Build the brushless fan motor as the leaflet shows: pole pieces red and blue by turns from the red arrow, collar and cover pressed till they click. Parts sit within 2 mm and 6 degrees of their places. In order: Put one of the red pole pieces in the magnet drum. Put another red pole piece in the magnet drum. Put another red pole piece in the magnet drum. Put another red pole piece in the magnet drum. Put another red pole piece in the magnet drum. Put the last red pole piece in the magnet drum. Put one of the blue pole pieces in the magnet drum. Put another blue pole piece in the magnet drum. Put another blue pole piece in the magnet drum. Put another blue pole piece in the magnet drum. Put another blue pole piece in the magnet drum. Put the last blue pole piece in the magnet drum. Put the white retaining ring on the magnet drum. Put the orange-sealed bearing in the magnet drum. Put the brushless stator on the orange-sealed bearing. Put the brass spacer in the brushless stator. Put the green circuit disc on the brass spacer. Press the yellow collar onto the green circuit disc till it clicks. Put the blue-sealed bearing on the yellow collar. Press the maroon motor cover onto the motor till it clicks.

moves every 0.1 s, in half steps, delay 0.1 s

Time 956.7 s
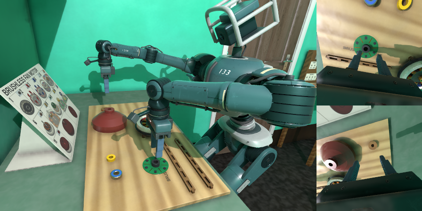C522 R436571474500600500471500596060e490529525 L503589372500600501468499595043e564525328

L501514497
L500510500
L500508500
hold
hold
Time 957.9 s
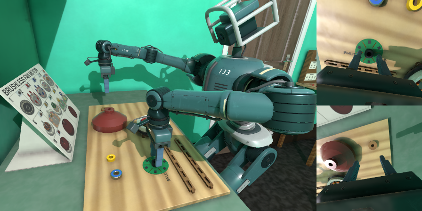C522 R436571474500600500471500596060e490529525 L503595370500600501468499595043e564528327

L500514500
L500508500
L500504500
hold
hold
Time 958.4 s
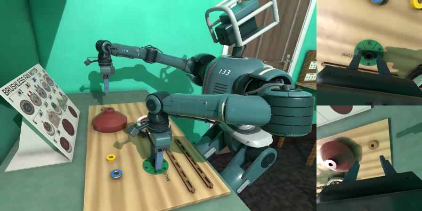C522 R436571474500600500471500596060e490529525 L503597370500600501468499595043e564529327

L500500500500500500460
L500500500500500500460
L500500500500500500460
L500500500500500500466
hold
hold
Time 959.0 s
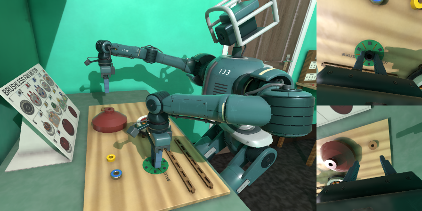C522 R436571474500600500471500596060e490529525 L503597370500600501468499595027e564529327

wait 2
L500480504500498500500e498484505
L499458513500494500500
L497440536500490500500
L496432557500488500500
L496434572499488498500
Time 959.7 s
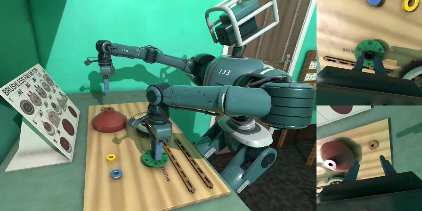C522 R436571474500600500471500596060e490529525 L503590374500600501464499593027e563525329

L496440583500488500500
L494446590500488500500e456460547
L493452593502488499500e456460553
L492456595502488499500e456462558
L495462597500488500500
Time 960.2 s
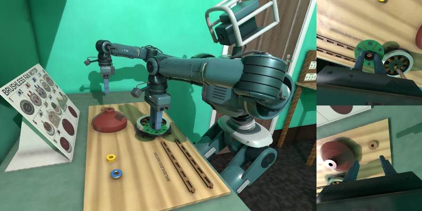C522 R436571474500600500471500596060e490529525 L501573398501600500453500588027e550513343

L495466598500488500500
L493470599501488502500
L492476595503488501500
L495484586502488499500e470480567
L497496563500490500500
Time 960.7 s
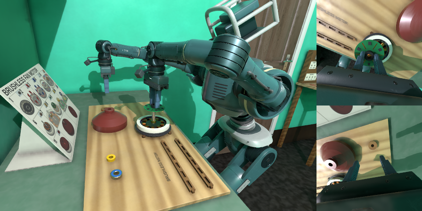C522 R436571474500600500471500596060e490529525 L500565424501600501443500582027e539506362

L498508539501492502500
L498516516
L499516503
L500512500
L500508500
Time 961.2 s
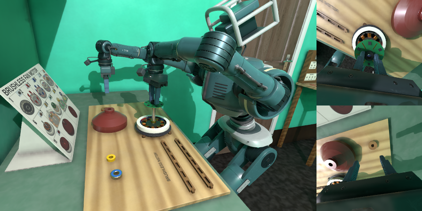C522 R436571474500600500471500596060e490529525 L500567432500600501439500580027e537507366

hold
hold
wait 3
L502502499
L502504499
L502508499
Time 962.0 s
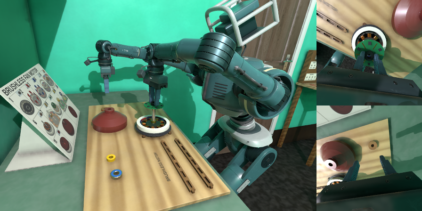C522 R436571474500600500471500596060e490529525 L500569432500600501440500580027e537507366

L500510500
L500512500
L500516500
L500524500
L500534500
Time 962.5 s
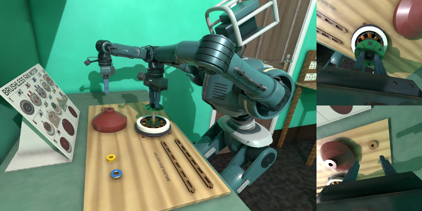C522 R436571474500600500471500596060e490529525 L500571432500600501439500580027e536508365

L501542502
L501546502
L502542499
L502536499e494510502
L502526499
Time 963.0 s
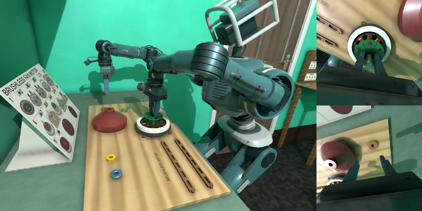C522 R436571474500600500471500596060e490529525 L500582432500600501439500580027e534513365

L500518500
L500510500
L502506499
hold
hold
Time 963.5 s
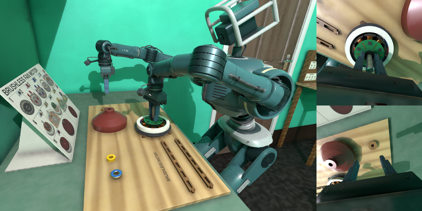C522 R436571474500600500471500596060e490529525 L500587432500600501439499580027e533514366

L500500500499500498515
L500500500499500498511
hold
L500500500
L500496500
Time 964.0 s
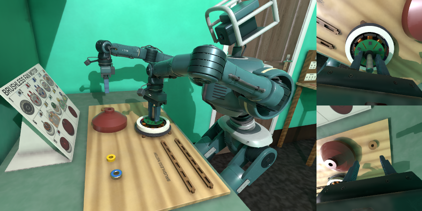C522 R436571474500600500471500596060e490529525 L500587432501600500439500580038e533515366

L500478500
L500454500
L498430501
L497420499500500500508
L495432493500502500500
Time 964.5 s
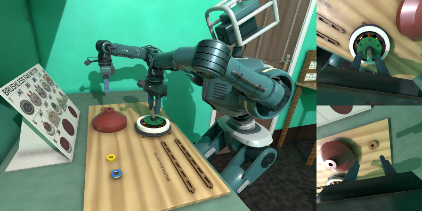C522 R436571474500600500471500596060e490529525 L500573432501600501439500580038e535509366

L492452486500506500500
L479472467500508500500
L467490448500510500500e510504477
L455510429500510500500
L448522417500512500500
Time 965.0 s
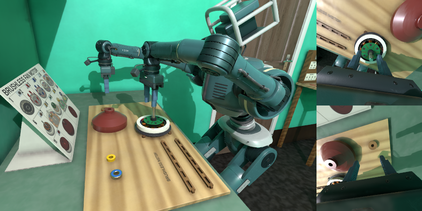C522 R436571474500600500471500596060e490529525 L495566423501600501445500583046e538508362

L446532411500512500500
L447538413498512501500
L449542419498512501500
L449544419498512501500
L448546417500512500500
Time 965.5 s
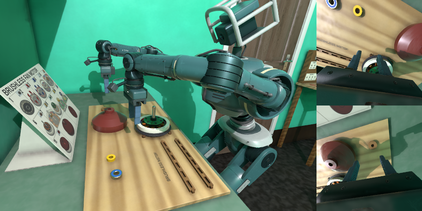C522 R436571474499600500471500596060e490529525 L480576400500600501455499589046e539517353

L451546418500512500500
L452548420498512501500
L454546426498512501500
L462538440498512501500
L473530457498510501500
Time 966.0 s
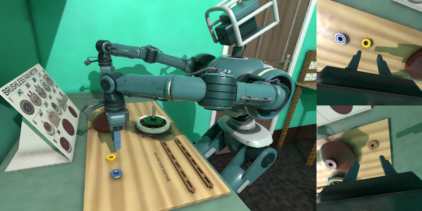C522 R436571474499600500471500596060e490529525 L467588379501600501465499594046e537527351

L486520480
L495516493500502500500
L497512499
L500508500e501494502
L500504500e501492502
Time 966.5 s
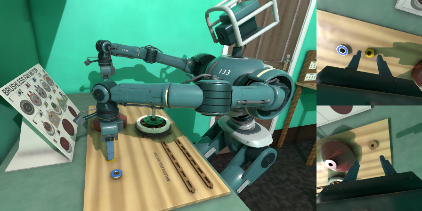C522 R436571474500600500471500596060e490529525 L464593375501600501468500595046e535532352

Le500500500
hold
hold
hold
L501508502
L503516503
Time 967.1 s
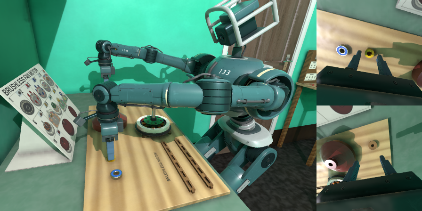C522 R436571474500600500471500596060e490529525 L464593375501600501468500595046e535531352

L503520503
L501518502
L500514500
L500508500
L500504500
